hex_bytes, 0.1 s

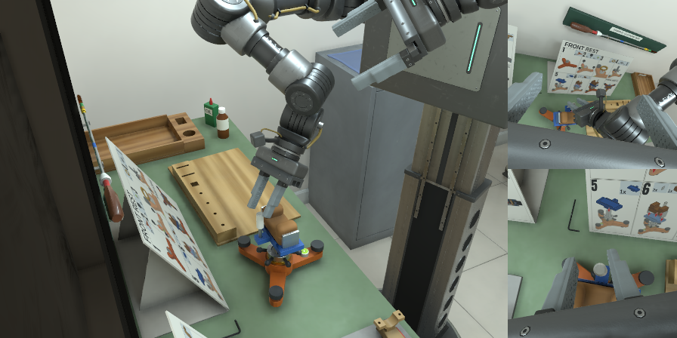R 2 625 781, -42 80 -42, -70 0 71, 34. L 140 252 679, -82 56 10, -12 -34 93, 110. Base. Camera 843, -1 56 83, 100 2 0

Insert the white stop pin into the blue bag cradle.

8847088167FE8387FF52B800800800800800800000800800800
